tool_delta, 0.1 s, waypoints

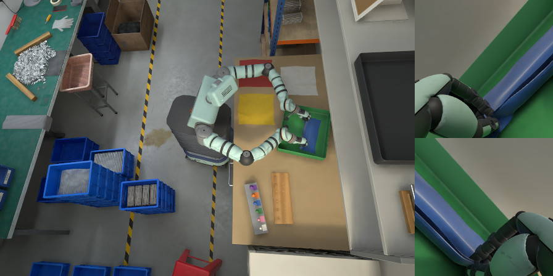R 427 1566 543, 33 94 -9, 90 -34 -26, 0, tips 12 27 104, 17 38 104, 3 38 105. L 469 1569 721, 33 94 -9, -90 34 27, 0, tips 15 -36 103, 17 -48 105, 4 -44 104. Base. Camera 1592, -12 92 37, 99 13 0

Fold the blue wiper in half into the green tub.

R500500500498499500500t501505499i501510502m500509500 L500500499t498503500i500501500m499495501 B500500500
